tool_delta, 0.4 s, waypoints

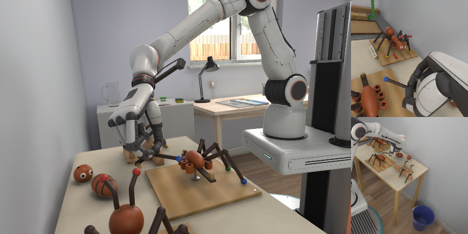R -64 203 487, 27 95 -17, -51 -1 -86, 0, tips 25 55 154, 26 78 156, 9 64 89, -14 61 80, -32 59 72. Base. Camera 992, -1 21 98, 100 5 0

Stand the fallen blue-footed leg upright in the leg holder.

R537496404503499499500t501505498i501494497m500500500r500500500l501500500
